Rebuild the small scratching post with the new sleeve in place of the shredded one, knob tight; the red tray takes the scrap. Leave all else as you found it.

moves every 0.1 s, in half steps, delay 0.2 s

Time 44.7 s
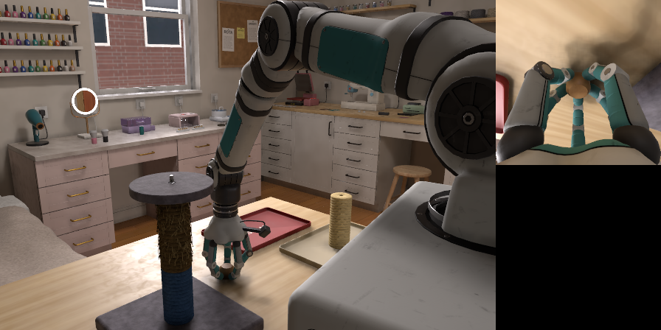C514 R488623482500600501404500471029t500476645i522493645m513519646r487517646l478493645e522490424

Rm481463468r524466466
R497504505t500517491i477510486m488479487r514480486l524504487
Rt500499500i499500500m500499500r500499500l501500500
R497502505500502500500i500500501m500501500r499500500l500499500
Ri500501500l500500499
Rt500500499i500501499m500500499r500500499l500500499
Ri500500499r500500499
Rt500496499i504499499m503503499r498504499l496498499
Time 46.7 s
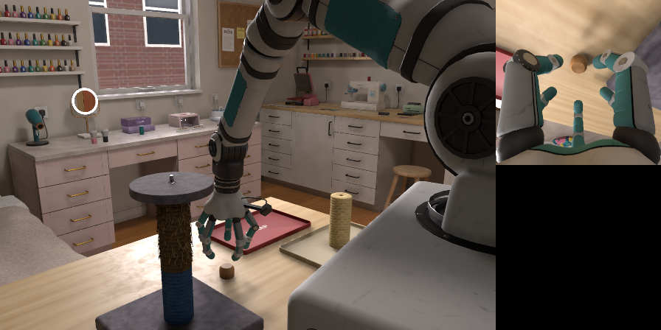C514 R488606481495599509403497475079t500451646i545485647m528538647r472538647l455485646e525469417

R496398489526506515500t500489500i512497500m507510500r493509500l488496500
R497394490519506513500t500489500i511497500m507510500r493509500l489496500
R497394490511506509500t500489500i511497500m507509500r493509500l489496500
R495396489504504507500t500489500i511496500m507509500r493510500l489496500
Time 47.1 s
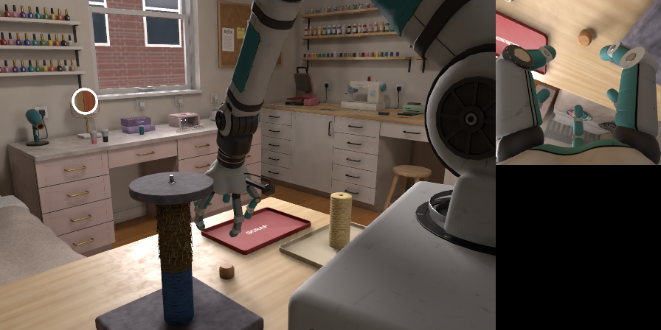C514 R486581478483592535403490479111t500435646i560480647m537551647r463551647l440480647e530449404

R493396485500504506500t500488500i511496500m507509500r493510500l489497500
R491398478495504506500t500489501i511496500m507509500r494509500l489497500
R486402467490502503500t500489500i511497500m507509500r494509500l489497500
R479410452485500498500i508497500m505507500r495507500l492497500
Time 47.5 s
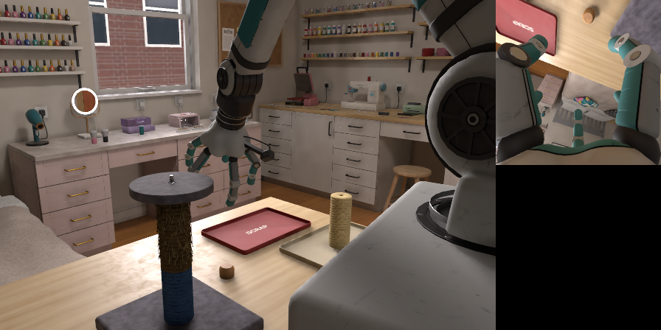C514 R485558474478589541403484482140t500421647i574476647m546562647r454563647l426476647e536435389

R473424439482498495500
R465444425476496491500r499501500
R460466416473494485500
R458488410469492480500
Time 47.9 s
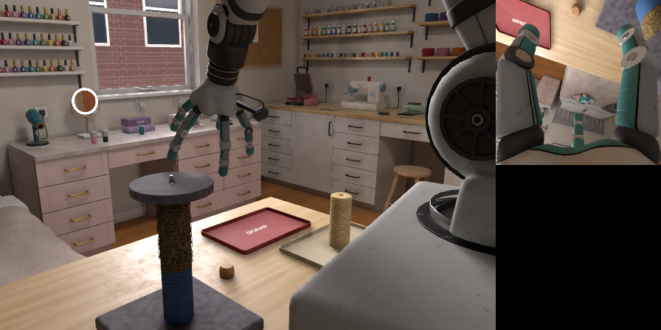C514 R480538462478592534403483484158t500410647i585472647m553573647r447573647l415472647e542428376

R457506408468490478500
R462516417473490479500
R469520432478490482500
R477518453483492486500
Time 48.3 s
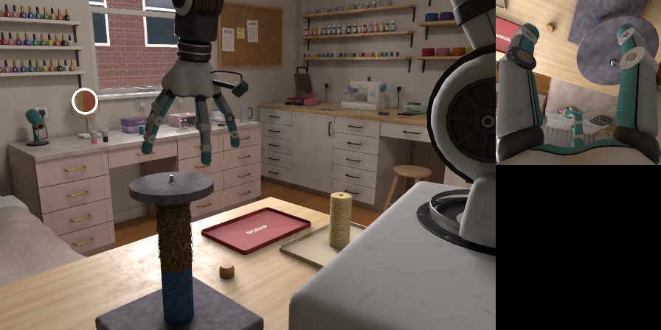C514 R473533444487598516402490482158t500410647i585472647m553573647r447573647l415472647e539427372

R484514474489496491500
R493508490
hold
hold
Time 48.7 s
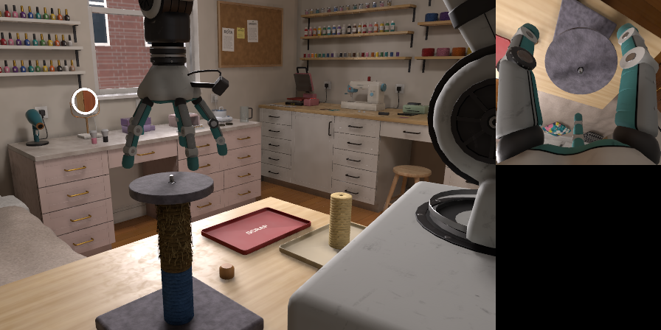C514 R468536430499600502403499477158t500410647i585472647m553573647r447573647l415472647e534429373

R497504505
hold
hold
R497510505
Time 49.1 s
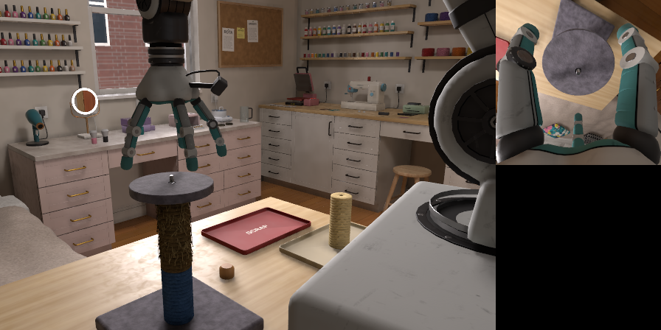C514 R468536429499600501403500477158t500410647i585472647m553573647r447573647l415472647e534429373

R497522505
R497538505
R497548505
R497550505
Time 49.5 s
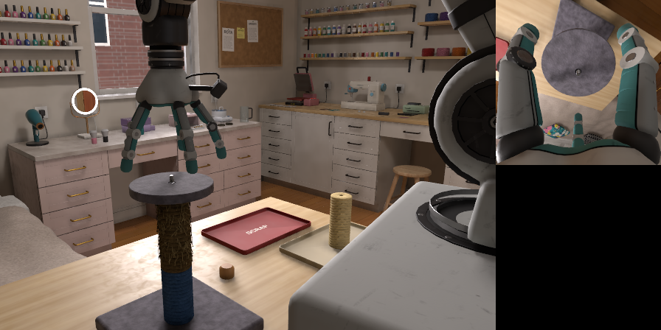C514 R468537429499600501403500477158t500410647i585472647m553573647r447573647l415472647e533429374

R499546504t500502500i498501500m499499500r501499500l501501500
R499536504t500505500i495502500m497496500r503496500l505502500
R499526502t500505500
R497514503t500504500i497501499l504501500
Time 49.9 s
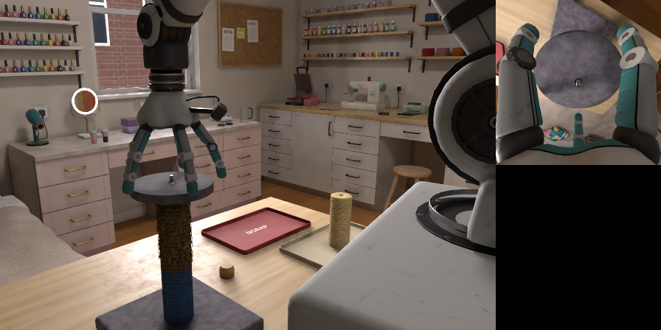C514 R467547430500600501403500477158t500410647i585472647m553573647r447572647l415472647e530431377

R497506505498500499500t500503499i497501499m498498499r502498499l504501499
R499504504t500503500i496501500m498497500r502497500l504501500
R499504504500500500500t500503500i496502500r502497500l504501500
Rt500504500i495502500m498497500r502497500l505502500
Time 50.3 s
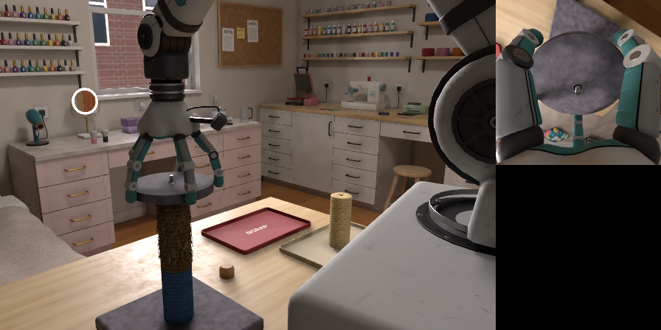C514 R467551429500600500403500477152t500417647i579474647m549568647r451568647l421474647e529432378

Rt500502500r502497500
Rt500499500i499500500m500501500r500501500l501500500
Rt500506502i490503502m494492502r506492502l510503502
R497500505t500514503i480506503m488483503r512483503l520506503
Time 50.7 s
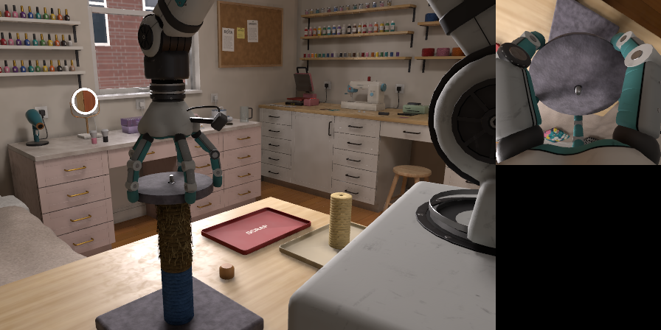C514 R467551429500600500403500477146t500419646i575476646m548566647r453565647l425476646e529432378

R497492505t500519503i472509502m483477503r517477503l528509502
R499480504
R499462504t500518502r516478502
R499450504
R497458505
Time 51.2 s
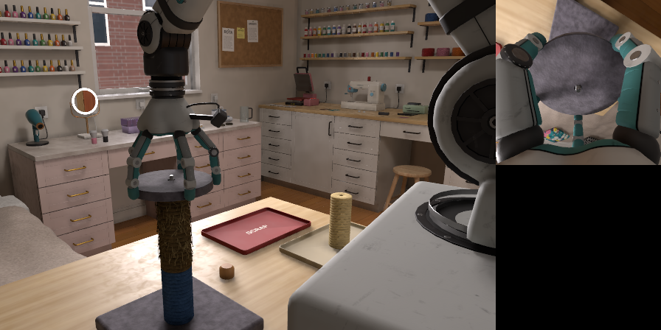C514 R467549429500600500403500477142t500420647i574476647m547564647r454564647l426476647e530432377

R497472505
R497490505
hold
R499502502
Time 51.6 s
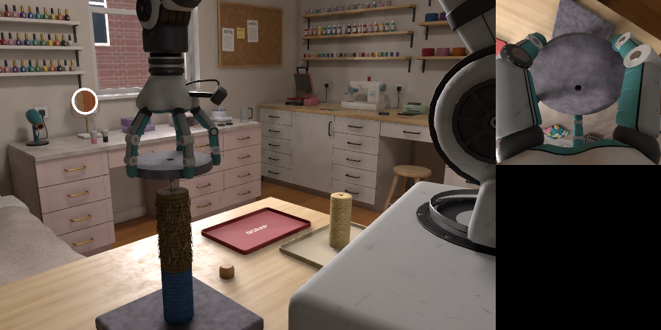C514 R467540429500600501403500477142t500421647i574476647m547564647r453564647l426476647e533430374

hold
R499500504
R507498510500504500500
R518496519500508500500
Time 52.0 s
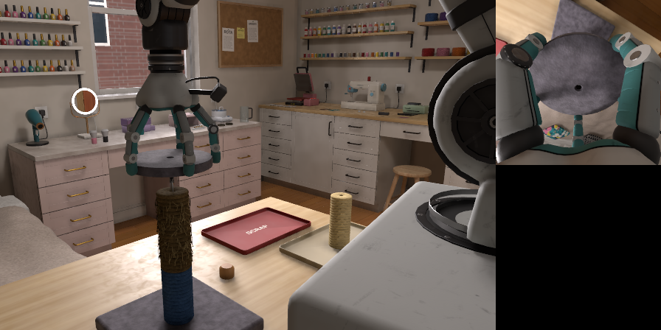C514 R468539429500600500403500477142t500421647i574476647m547564647r453564647l426476647e533429374

R539490532498514501500
R558484545498522499500
R576486556499528498500
R584492562500534500500
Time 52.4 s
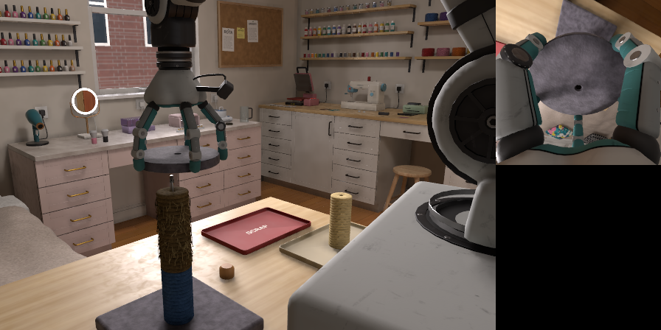C514 R472537432499600500402499483142t500421647i574476647m547564647r453564647l426476647e535429374

R589508565500536500500
R586528564499536498500
R579552560499534498500
R568572552499532498500
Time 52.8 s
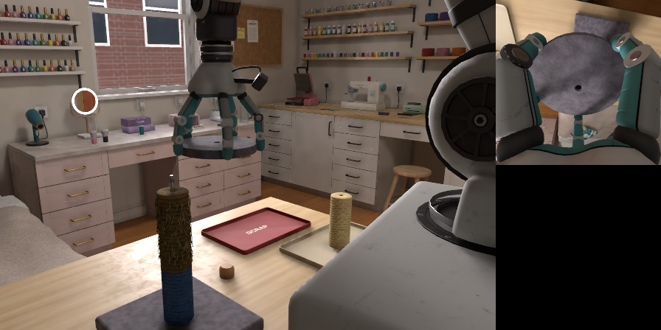C514 R487535443499600500400499503142t500421647i574476647m547564647r453564647l426476647e541428376

R555590542499528498500t500517502m483479502r517478502l527507501
R542602533502524499500
R530608524502518499500
R523610520502516499500
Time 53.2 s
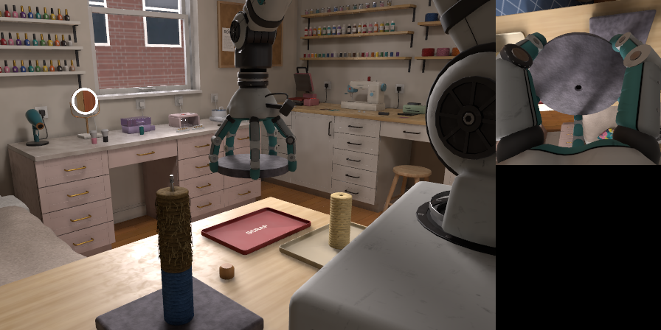C514 R505550455500600499405500530142t500421647i574476647m547564647r453564647l426476647e542432386

R518612519500514500500
R518614518500514500500
R518614518502514499500
R518612518502514499500
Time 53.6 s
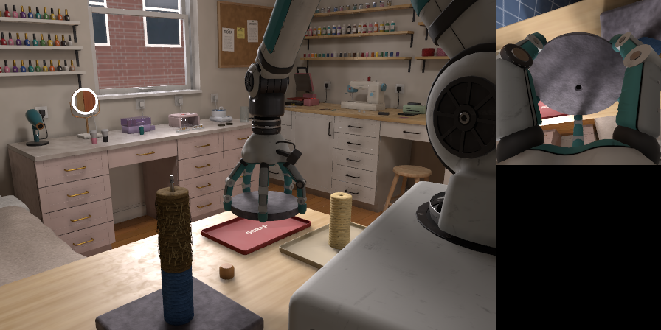C514 R511573459499600500409500542142t500421647i574476647m547564647r453564647l426476647e540441399

R520612517500514500500
R520612517500514500500
R518610518502514499500
R515602516502512499500
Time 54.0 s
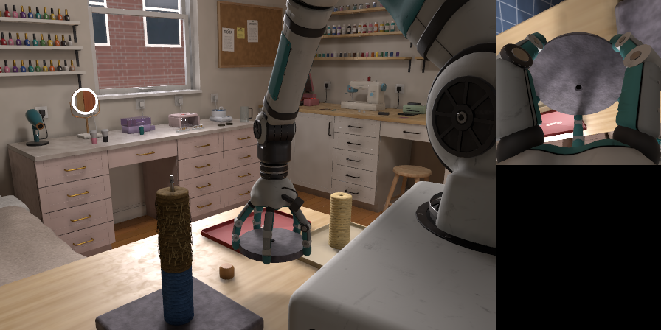C514 R516597461500600500414500551142t500421647i574476647m547564647r453564647l426476647e537454412

R508582512
R502560508500502500500
R499540504
R499526504
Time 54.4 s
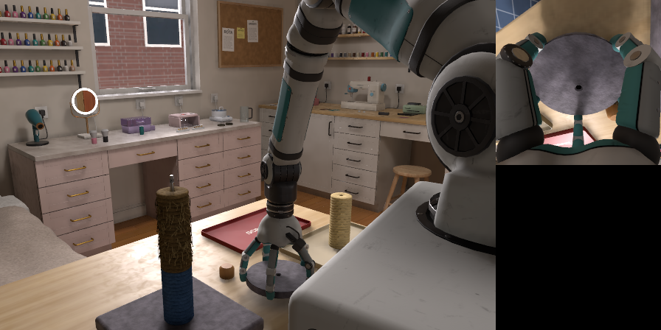C514 R519616463500600500418500558142t500421647i574476647m547564647r453564647l426476647e536469422

R499514504
hold
Ri473507501m482479502r518479502
hold
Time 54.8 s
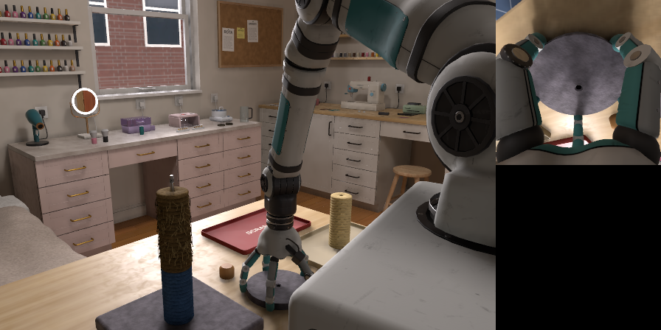C514 R519623464500600500419500558142t500421647i574476647m547564647r453564647l426476647e535473424

Rt500513501i479505502m487484502r513484502l521505502
R501506504500502500500t500504500i493502501m496495501r504495501l507502501
R501504504t500499500i501500500m500501500r499500500l499500500
hold
Ri501500500m500500501r500500501
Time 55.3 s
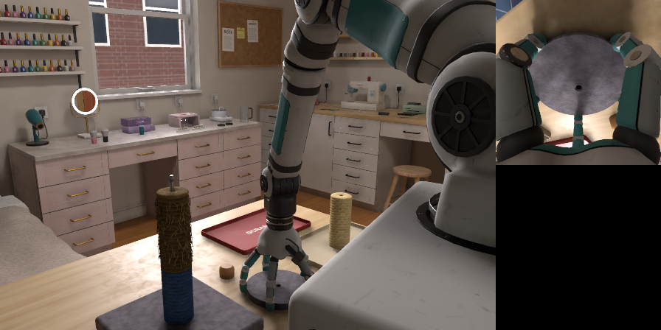C514 R519623464500600500419500559143t500420647i574476647m547564647r453564647l426476647e535473424

Rt500500501m500500501r500500501l500499500
Rt500497500i502499500m501502500r499502500l498499500
Rt500493500i508497500m504506500r496506500l492497500
Rl492497500
hold
R499502504m500500499r500500499l499500500
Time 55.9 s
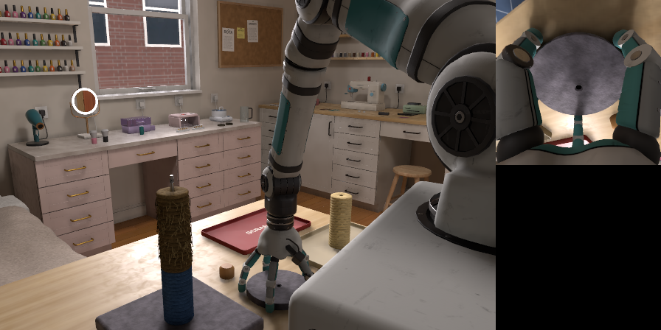C514 R519623464500600500419500559157t500413647i581474647m551570647r449570647l419474647e535473424

R499492504
R499478504
R499454504502500501500
R497434503507500504500t500501500i498500500m499499500r501499500l502500500
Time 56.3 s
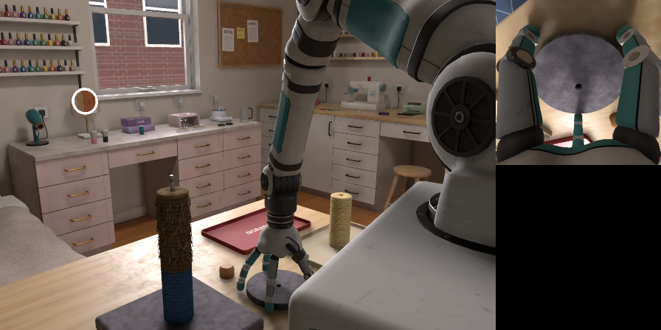C514 R519621464500600500419500559158t500411647i584473647m551571647r448571647l416473647e535472423

R488416495519498507500t500505499i495501500m497496500r503496500l505501500
R479408486528494508500t500508499i492502500m495493500r505493500l508502500
R473402481532492509500t500510500i491503500m494492500r506492500l509503500
R472398483530492508500t500510500i490503500m494491500r506492500l510503500
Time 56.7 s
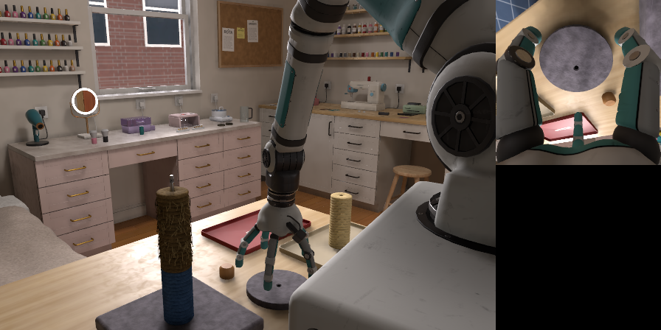C514 R518608463497600508419493558156t500413647i582473647m550570647r450569647l419473647e537460416

R470396484523492508500t500508500i490504500m494491500r506491500l510504500
R470398484517490507500t500506500i490504500m494491500r507491500l510504500
R473396485512490507500t500505500i489504500m493491500r507491500l510504500
R473396485512490507500t500506500i489503500m493491500r507491500l511503500
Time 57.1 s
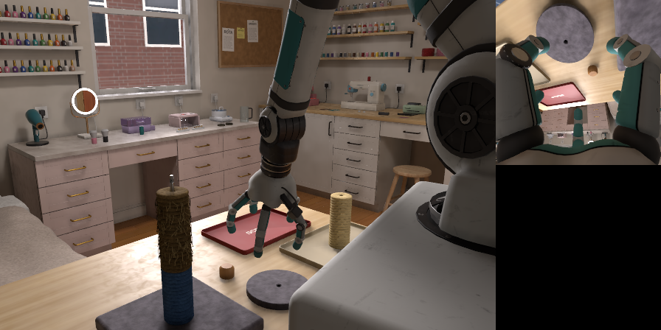C514 R511586459490595529417476550130t500426647i570477647m543559647r457559647l431477647e539441399

R470396484515490508500t500507500i489503500m493491500r507491500l511503500
R467400481515488508500t500508500i489503500m493491500r507491500l511503500
R459406475508486506500t500509500i489504500m494491500r506491500l510503500
R449414470501484504500t500509500i495502500m497496500r503496500l505502500
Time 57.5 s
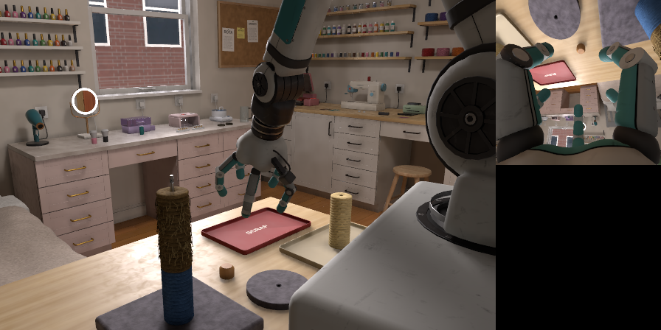C514 R503560453482590540414465539104t500434647i555482647m534547647r466546647l445482647e544428379

R437424465496480501500t500509500i496502500m498496500r502497500l504502500
R427436460494478500500t500509500m499498500
R419450454494476500500t500505500
R417464448493476498500t500501500i498500500m499499500r501499500l502500500
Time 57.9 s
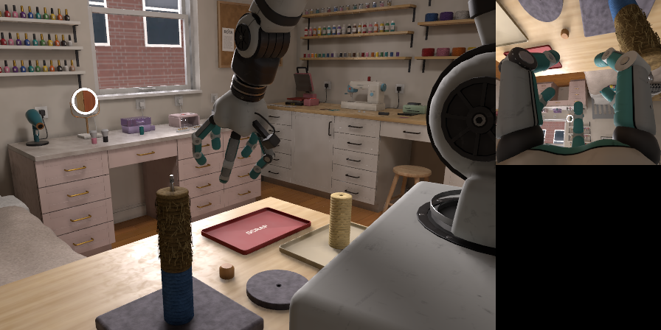C514 R490542444475589539411463527087t500446647i548485647m529540647r471541647l452485647e550423364

R423480452494478495500t500504499i492502499m495494499r505493499l508502499
R434492462494480495500t500502500i499500500m499500500r500499500l501500500
R451500475495484497500t500502500i501500500m501501500
R469502487496490499500
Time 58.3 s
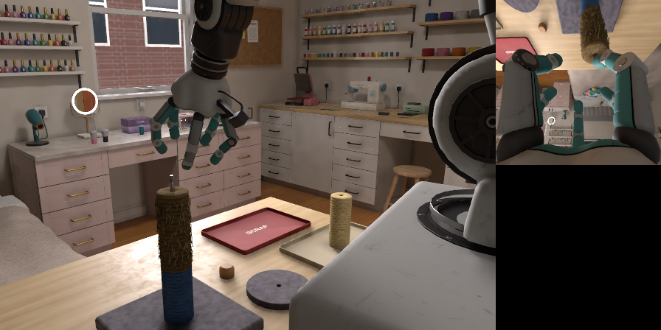C514 R475535434472590533407466515081t500450647i545485647m528538647r472538647l455485647e550422359

R486502496i502499500
Rr500501500
Rl499500500
hold
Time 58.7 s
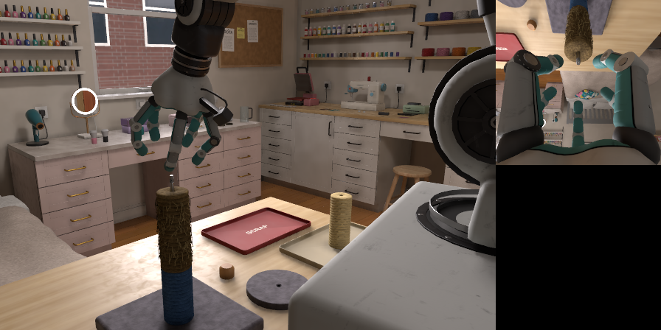C514 R468534429471591529406467509080t500452647i545485647m528539647r471539647l455485647e548422359

hold
hold
R500504506
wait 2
R500514506
R502528506
R502550506
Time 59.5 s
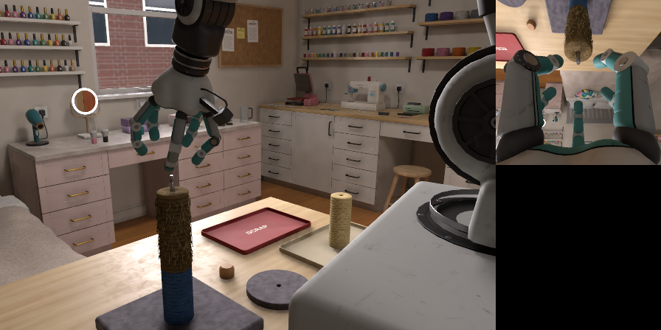C514 R468534429470591529406467509081t500452647i546485647m529539647r472539647l454485647e548422359

R500570508
R500584508499500498500
R502584508499502498500t500502500i498501500m499499500r501499500l502501500
R502574508501500498500t500505500i495502500m497496500r503496500l505502500
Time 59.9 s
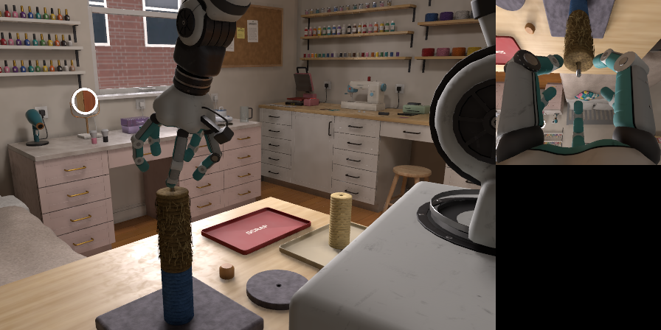C514 R468544429471591528406467509081t500452647i546485647m529539647r472539647l454485647e544424364

R504562507t500505500
R504546507501496498500t500505500i495502500m497496500r503496500l505501500
R503530510t500505500i495502500m497496500r503496500l505501500
Rt500505500i495502500m497496500r503496500l505501500
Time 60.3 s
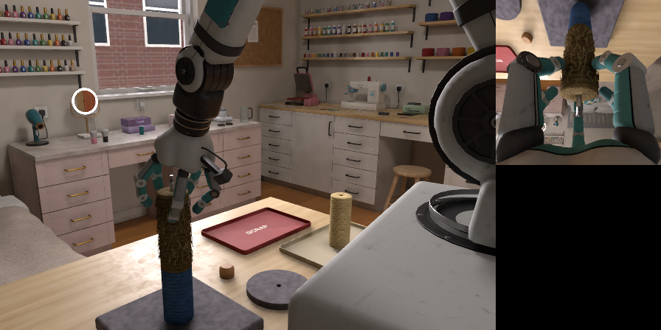C514 R468558429472591529406468509075t500455647i543486647m527537647r473537647l457486647e535428371

R503504510t500505500i495501500m497496500r503496500l505502500
Rt500505500i495501500m497496500r503496500l505502500
Rt500505500i499500500m497496500r503496500l505502500
R504500511t500499500m497496500r500500499l505502500
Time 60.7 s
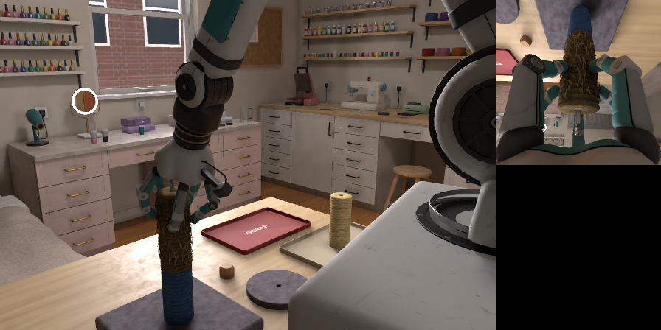C514 R468563429473591530406468510062t500462647i537488647m523532647r477532647l463488647e533429373

Rt500499500m499499500l506502500
Rt500507498i490503497m495494498r506492497l508502497
Rt500515495i481506493m490486493r511484494l516505492
Rt500519493i475508489m485480489r515479490l523508488
R503492510
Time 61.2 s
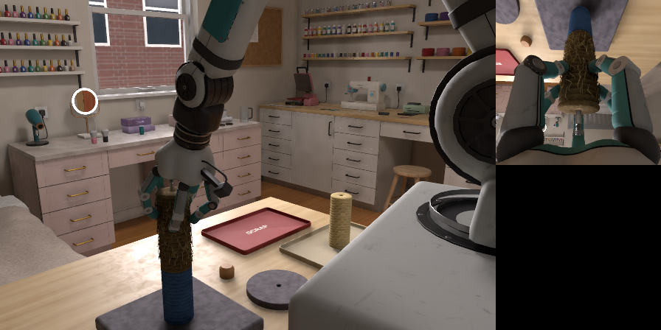C514 R468563429473591530406469510060t500462647i537488647m522529647r477532646l467489648e533429373

R503480510500496500500
R503458510i477507490
R502440508499498502500
R500422506499498502500
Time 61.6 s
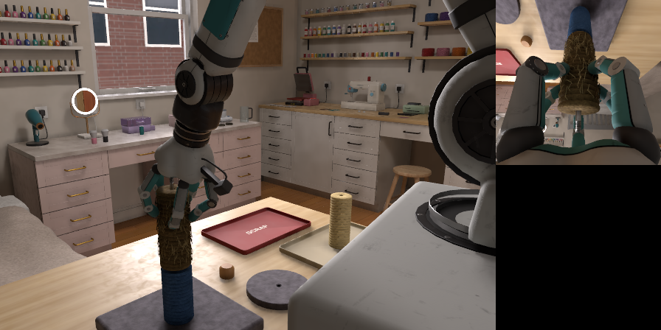C514 R468562429473592529406469510055t500465646i535489646m521528646r479530646l469490646e534428372

R500412506
R500406506
R500406506499500502500
R500406506
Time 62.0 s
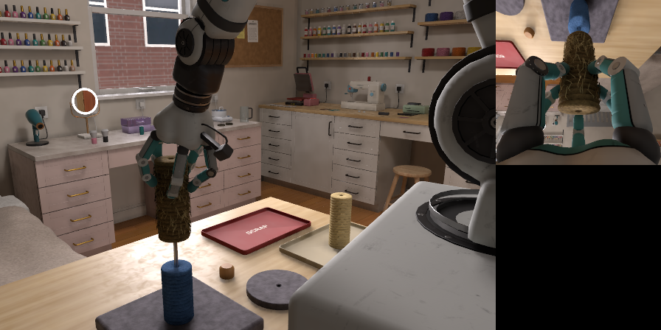C514 R468546429472592529406468509055t500465646i535489646m521528646r479530646l469490646e543424364

R498408507
R497418505
R497432505
R497454505i477508490m485482490r513480490l521507490
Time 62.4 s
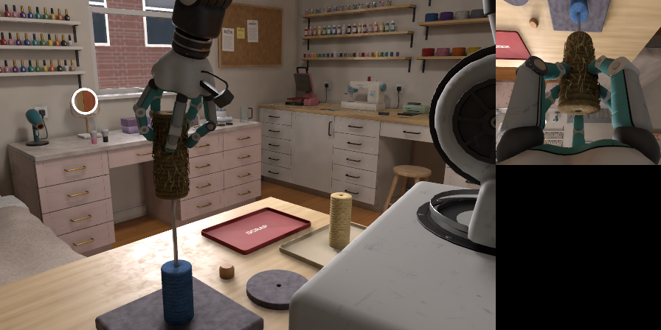C514 R468528429471591528406467509055t500465646i535489646m521528646r479530646l469490646e551421356

R497474505
R497488505
hold
R499502504
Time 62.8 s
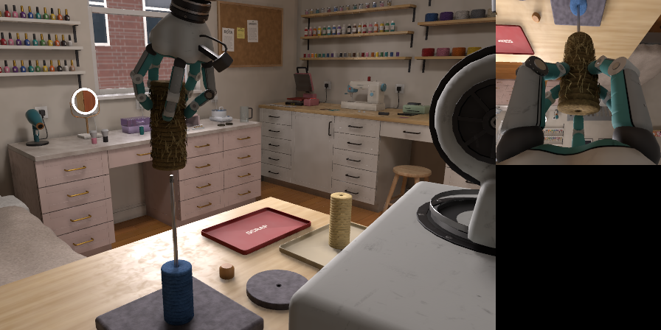C514 R468514429471591528406467509055t500465646i535489646m521528646r479530646l469490646e555421353

hold
R500504506
R503502516
R507502529499504498500
R516502552499510498500
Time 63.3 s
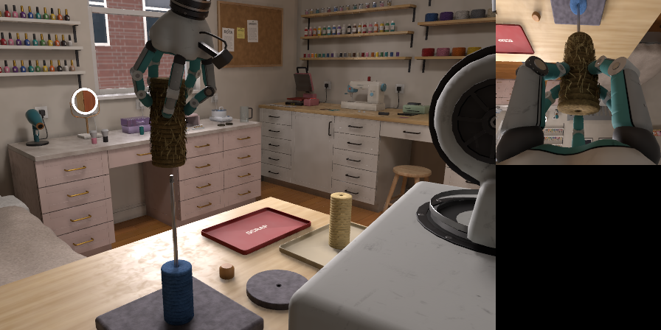C514 R468514429471591528406467509055t500465646i535489646m521528646r479530646l469490646e555421352

R522504573498514501500t500517493i477507490l520508491
R526512592498518501500
R529524602499520498500
R532538603499518498500
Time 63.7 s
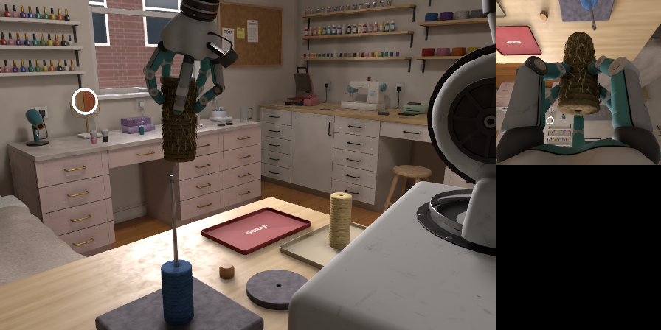C514 R471514439473591530407467515055t500465646i535489646m521528646r479530646l469490646e552421356

R530550599500516500500
R529558596500516500500
R529562594501514498500
R528564592501514498500
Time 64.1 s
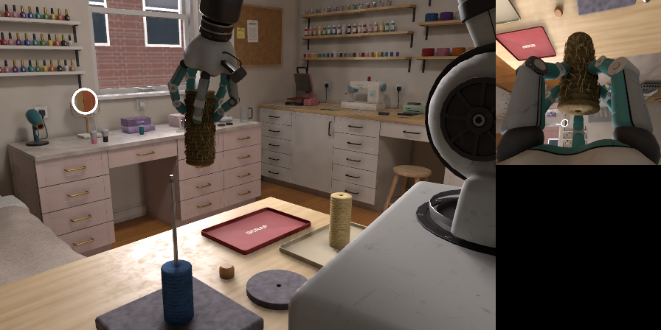C514 R478521459477592532410468528055t500465646i535489646m521528646r479530646l469490646e546425369

R526566592500514500500
R529566594500514500500
R529564594500512500500
R529564594500512500500
